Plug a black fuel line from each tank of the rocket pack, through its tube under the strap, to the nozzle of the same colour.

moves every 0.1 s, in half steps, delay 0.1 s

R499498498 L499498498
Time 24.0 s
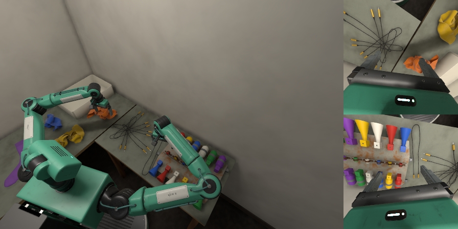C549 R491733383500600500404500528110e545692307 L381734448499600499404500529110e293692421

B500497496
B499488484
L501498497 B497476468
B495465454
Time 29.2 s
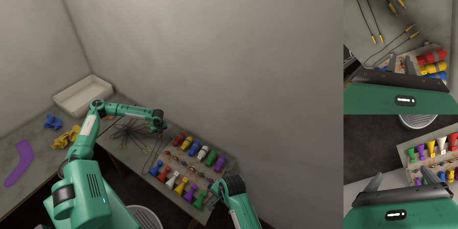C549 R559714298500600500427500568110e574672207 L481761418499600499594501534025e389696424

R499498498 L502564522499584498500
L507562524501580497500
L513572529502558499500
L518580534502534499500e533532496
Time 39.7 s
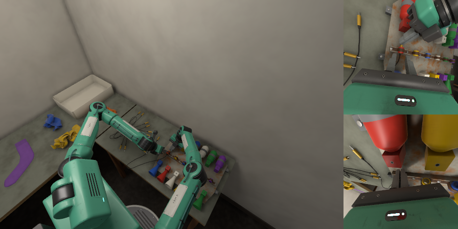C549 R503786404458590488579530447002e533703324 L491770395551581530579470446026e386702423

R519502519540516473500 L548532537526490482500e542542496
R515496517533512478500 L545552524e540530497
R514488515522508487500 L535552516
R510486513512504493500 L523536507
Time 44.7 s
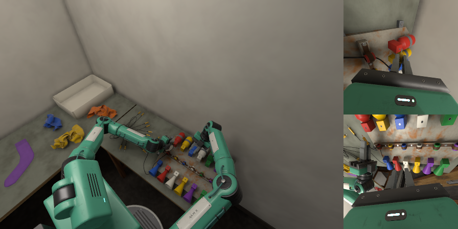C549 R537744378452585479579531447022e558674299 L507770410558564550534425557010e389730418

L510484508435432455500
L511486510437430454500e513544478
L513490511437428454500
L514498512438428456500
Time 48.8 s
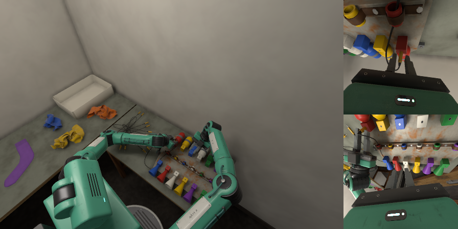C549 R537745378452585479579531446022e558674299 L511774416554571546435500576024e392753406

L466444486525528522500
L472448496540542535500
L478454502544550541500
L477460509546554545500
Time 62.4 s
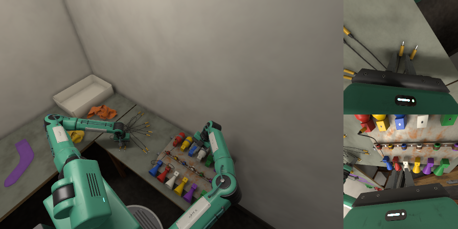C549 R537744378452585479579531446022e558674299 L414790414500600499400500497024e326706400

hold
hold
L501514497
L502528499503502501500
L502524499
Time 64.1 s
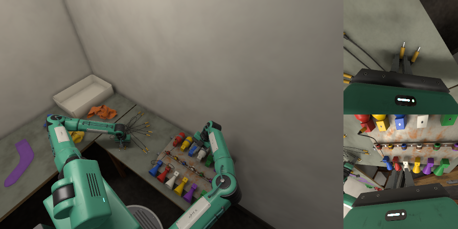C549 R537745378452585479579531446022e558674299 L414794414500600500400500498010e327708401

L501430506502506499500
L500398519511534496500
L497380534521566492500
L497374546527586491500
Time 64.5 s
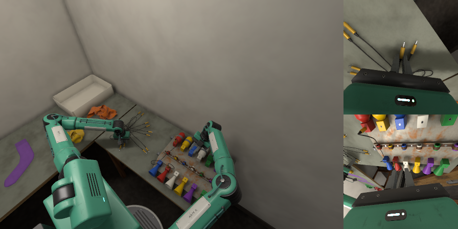C549 R537745379452585479579531446022e558674299 L414782417501600503400501508010e325703399

L499376557532592495500
L501380567535592500500
L502382573537592503500
L502384576542592507500
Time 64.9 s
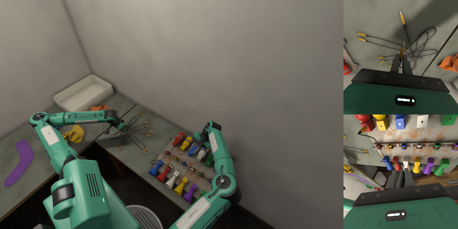C549 R537744378452585479579531446022e558674299 L414756428513597520425497566010e318694393

L502384573544590511500
L504382572547586516500
L506378569551584518500
L507374559553580522500
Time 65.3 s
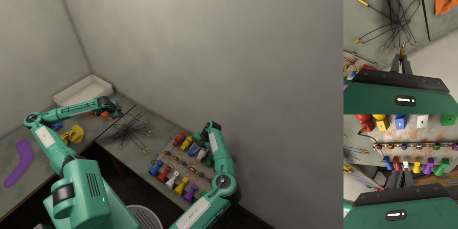C549 R537744378452585479579531446022e558674299 L414731445525590536482468593010e315691390

L507368550555580525500
L505368539557576529500
L505364532559572532500
L507362519561568535500
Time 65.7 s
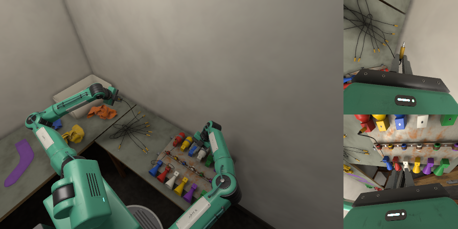C549 R537745378452585479579531446022e558674299 L416704457535578551540438567010e317692391

L506360510563564539500
L505358501565562542500e540512535
L505360497565556542500e543508537
Re495502508 L504358495566548540500e551502542
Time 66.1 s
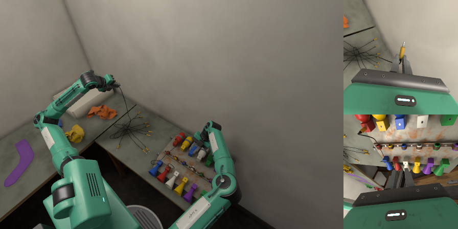C549 R537744379452585479579531446022e558674299 L417676460544563564578438509010e323695398

L504360495559538532500e558498542
L503358493547520512500e562492544
L501356495534506494500e565484542
L500356493527500483500
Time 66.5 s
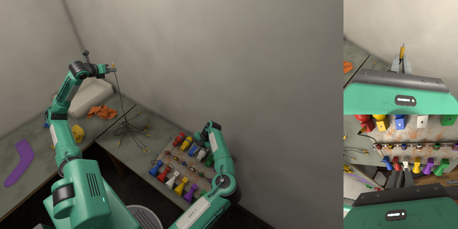C549 R537745379452585479579531447022e558674299 L418646460551545574585461465010e334694407

L499356494526500482500
L500358493525500483500
L499364494521500485500
L499386494514500492500
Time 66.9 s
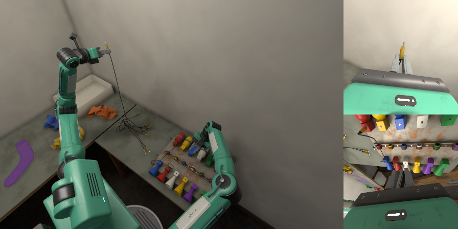C549 R537744378452585479579531446022e558674299 L418616460555525580580459457010e349686414

L500414496
L501450495503498498500
hold
hold
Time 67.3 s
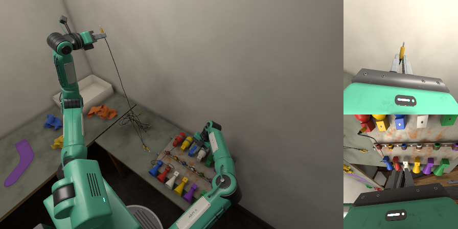C549 R537745378452585479579531446022e558674299 L418598459556518581579459454010e360676417

hold
L500498496
hold
hold
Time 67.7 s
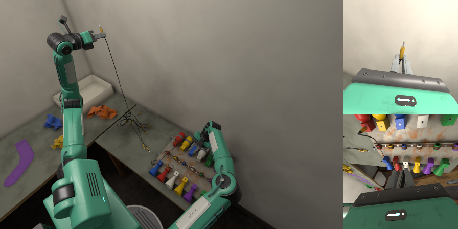C549 R537744379452585479579531446022e558674299 L418598460556517581579458455010e360676417

L500498493
hold
hold
L500496496
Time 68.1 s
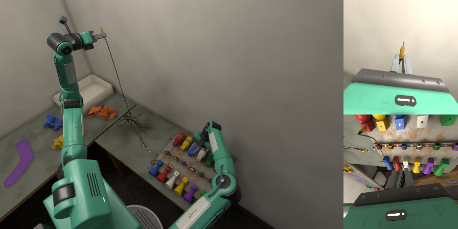C549 R537745378452585479579531446022e558674299 L418598459556517581579458455010e360676417

hold
hold
hold
hold
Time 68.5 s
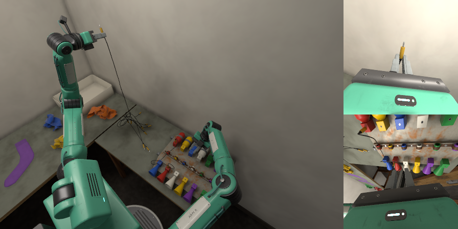C549 R537745378452585479579531446022e558674299 L418598459556517581579458455010e360676417

hold
hold
hold
hold
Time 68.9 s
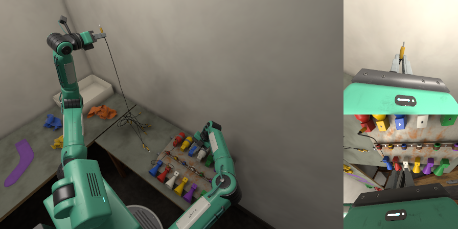C549 R537745378452585479579531446022e558674299 L418598459556517581579458455010e360676417

hold
hold
hold
hold
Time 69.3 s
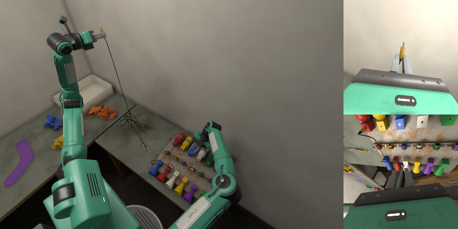C549 R537745378452585479579531446022e558674299 L418598459556517581579458455010e360676417

hold
hold
hold
hold
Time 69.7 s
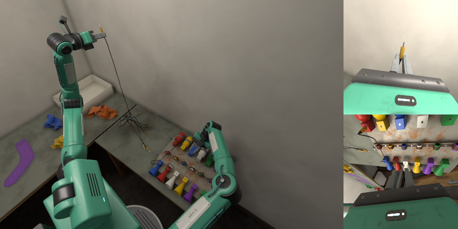C549 R537745378452585479579531446022e558674299 L418598459556517581579458455010e360676417

hold
L500444496
L501410495
L504480491
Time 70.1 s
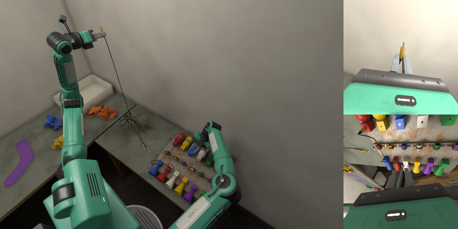C549 R537745379452585479579531446022e558674299 L417594460556517581579458455010e362673417

L502564492
L494516501
L494428501
L505474490
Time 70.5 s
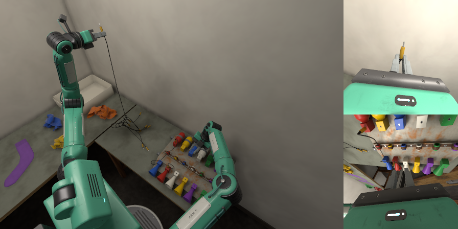C549 R537745379452585479579530446022e558674299 L417595460555517581579458455010e362674417

L508562486
L497522499
L492426502
L504438491
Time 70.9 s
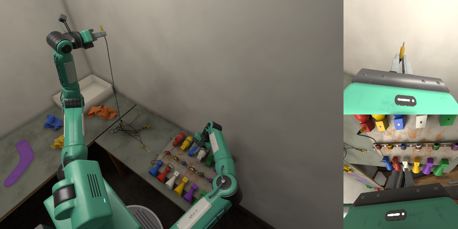C549 R537745378452585479579531446022e558674299 L418594460556517581579458455010e363674417

L508506486
L500534496
hold
hold
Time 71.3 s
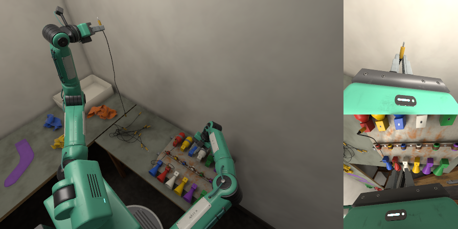C549 R537745378452585479579531446022e558674299 L418590459555517582579459455010e365670417

hold
hold
hold
L500498496
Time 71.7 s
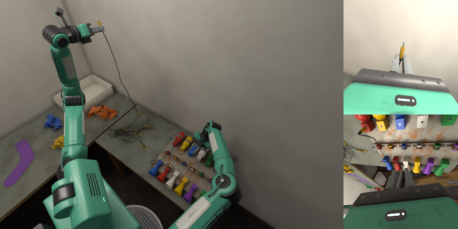C549 R537745378452585479579531446022e558674299 L418590459556517581579458455010e365670417

hold
hold
L501496495
hold
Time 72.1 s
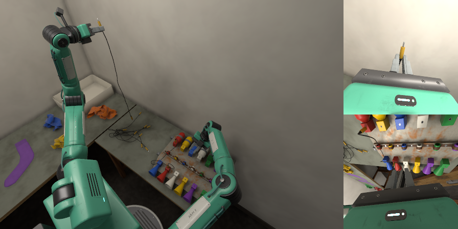C549 R537745379452585479579531446022e558674299 L418590459556517581579458455010e365670417

hold
hold
hold
hold
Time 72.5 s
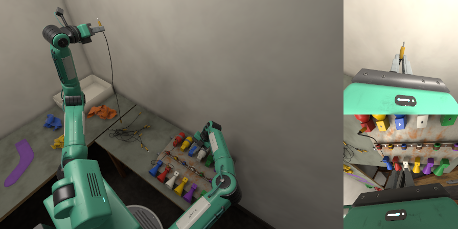C549 R537745378452585479579531446022e558674299 L418590459556517581579458455010e365670417

hold
hold
hold
hold
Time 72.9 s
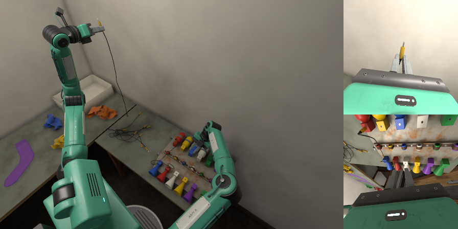C549 R537745378452585479579531446022e558674299 L418590459556517581579458455010e365670417

hold
hold
hold
hold
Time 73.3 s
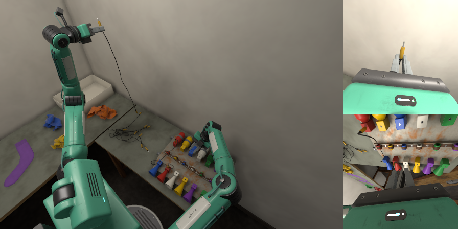C549 R537745378452585479579531446022e558674299 L418590459556517581579458455010e365670417

hold
hold
hold
hold
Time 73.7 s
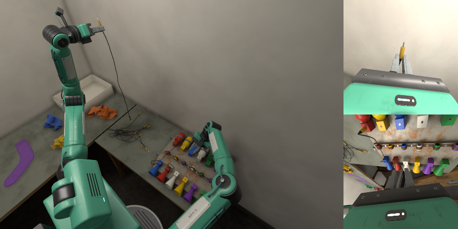C549 R537745378452585479579531446022e558674299 L418590459556517581579458455010e365670417

hold
hold
hold
hold
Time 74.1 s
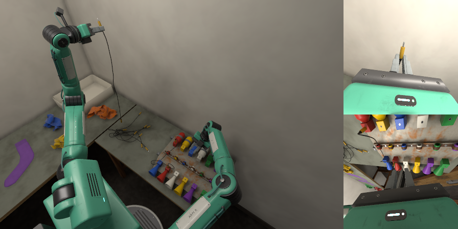C549 R537745378452585479579531446022e558674299 L418590459556517581579458455010e365670417

hold
hold
hold
hold
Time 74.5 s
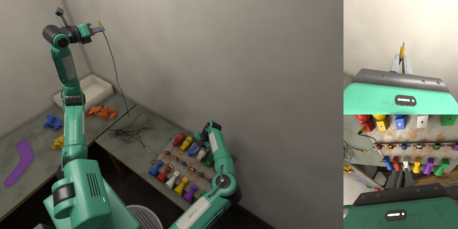C549 R537745378452585479579531446022e558674299 L418590459556517581579458455010e365670417

hold
hold
hold
hold
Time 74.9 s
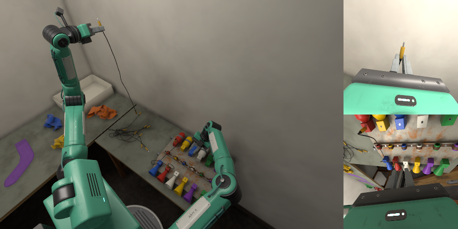C549 R537745378452585479579531446022e558674299 L418590459556517581579458455010e365670417

hold
hold
hold
hold
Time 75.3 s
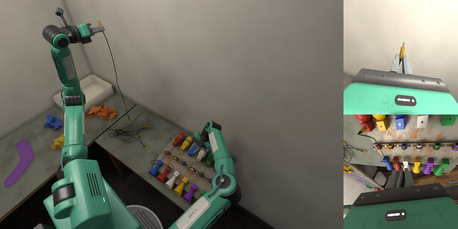C549 R537745378452585479579531446022e558674299 L418590459556517581579458455010e365670417

hold
hold
hold
hold
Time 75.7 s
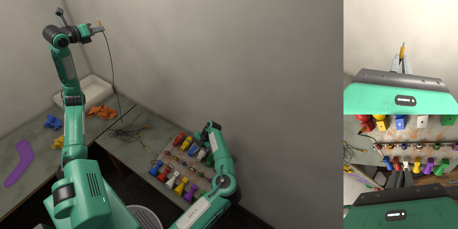C549 R537745378452585479579531446022e558674299 L418590459556517581579458455010e365670417

hold
hold
hold
hold
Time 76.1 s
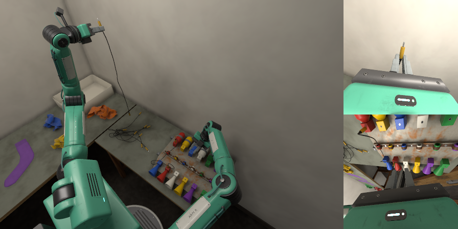C549 R537745378452585479579531446022e558674299 L418590459556517581579458455010e365670417

hold
hold
hold
hold
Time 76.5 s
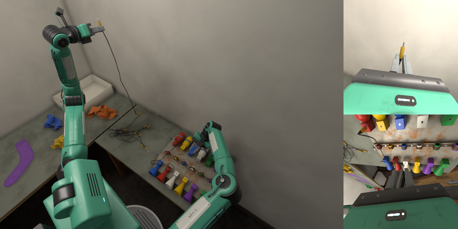C549 R537745378452585479579531446022e558674299 L418590459556517581579458455010e365670417

hold
hold
hold
hold
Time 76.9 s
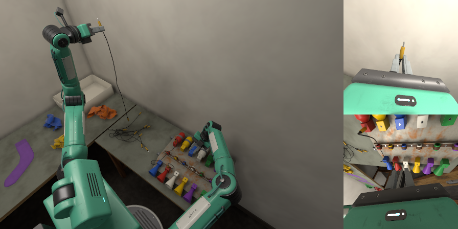C549 R537745378452585479579531446022e558674299 L418590459556517581579458455010e365670417

hold
hold
hold
hold
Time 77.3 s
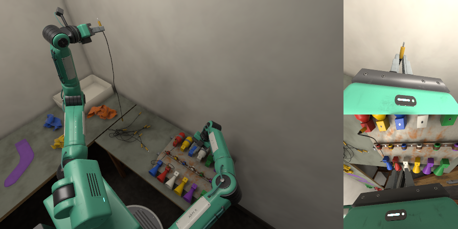C549 R537745378452585479579531446022e558674299 L418590459556517581579458455010e365670417

hold
hold
hold
hold
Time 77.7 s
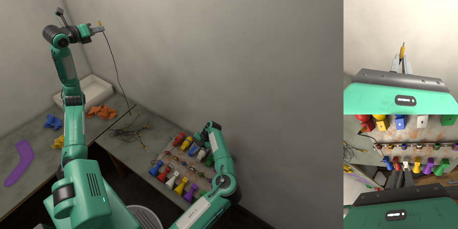C549 R537745378452585479579531446022e558674299 L418590459556517581579458455010e365670417

hold
hold
hold
hold
